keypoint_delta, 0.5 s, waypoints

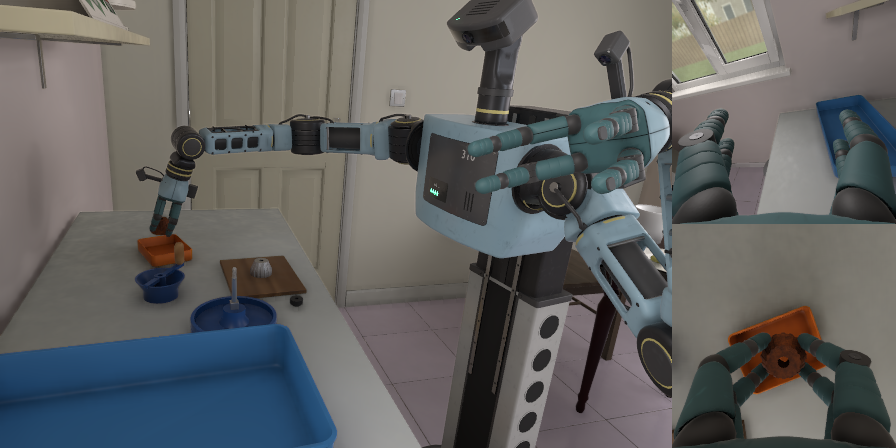R -404 416 1160, -31 95 -2, -26 -7 96, 26, tips 20 -21 129, 19 22 130, -19 23 131, -19 -23 131. L 177 71 419, -87 22 -43, -37 26 89, 112, tips 19 66 131, 19 -66 131, -19 -66 131, -19 66 131. Base. Camera 495, 2 31 95, 100 -7 0

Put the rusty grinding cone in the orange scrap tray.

R499549500497498513504501484t498528487i502455468m502454467r502548466 L500500500 B500500500
